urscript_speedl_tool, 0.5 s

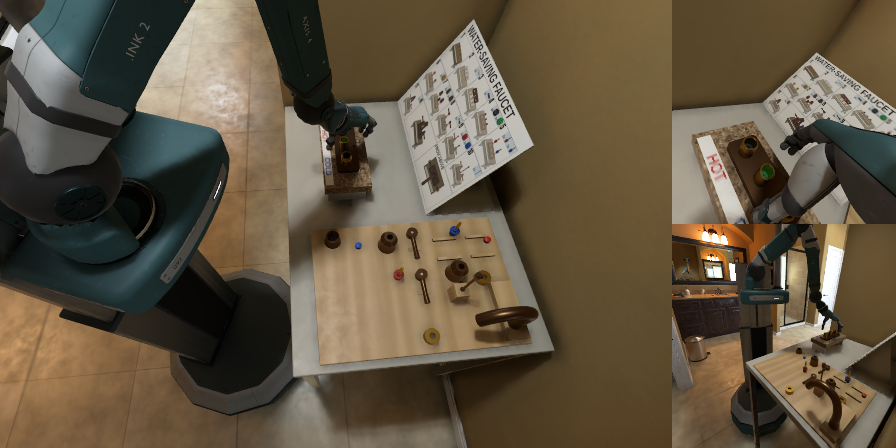R 44 639 581, -8 99 14, 86 0 51, 84, tips 16 -3 124, 24 94 126, 6 97 125. Base. Camera 772, 2 88 47, 100 -2 0

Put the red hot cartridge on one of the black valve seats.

speedl(in_tool([-0.227, -0.038, -0.027, -0.04, -0.13, 0.31]), a=5)
rq_move(143)
set_thumb([0.000, 0.031, 0.001])
set_index([0.000, -0.037, 0.001])
set_middle([0.000, -0.040, 0.000])
set_base([0.000, 0.000, 0.000])
